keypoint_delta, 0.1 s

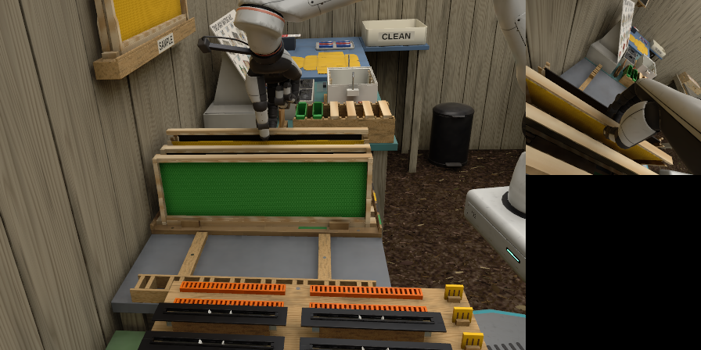R -13 357 1017, 0 100 -2, 13 2 99, 14, tips 21 45 176, 34 80 178, 9 80 178, -14 60 80, -31 60 72. Base. Camera 537, -2 42 91, 100 5 0

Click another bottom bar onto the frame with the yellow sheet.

R500507497503501519500500492t502518494i498491497m499492496r500500500l501500500 B500500500
